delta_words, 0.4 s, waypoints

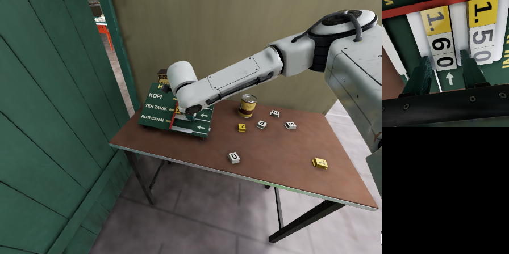R 7 380 501, 14 87 48, 23 -50 84, 48. Base. Head -49 43. Camera 476, 0 68 73, 100 0 0

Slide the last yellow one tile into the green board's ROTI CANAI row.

R right 4 up 12 near 10 cw 2 tipleft 1 B500500500 E501500
